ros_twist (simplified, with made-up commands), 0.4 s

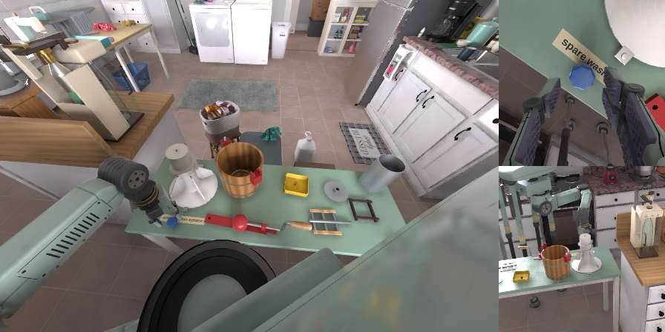R 537 117 676, 0 0 -100, 12 -99 0, 49. Base. Camera 224 -34 1219, 56 -28 -78, -45 -90 0

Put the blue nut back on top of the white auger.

twist: {linear: {x: 0.001, y: -0.001, z: -0.054}, angular: {x: 0.00, y: 0.00, z: 0.00}}
gripper: {position: 0.049}
cmd_vel: {linear: {x: 0.000, y: 0.000}, angular: {z: 0.000}}
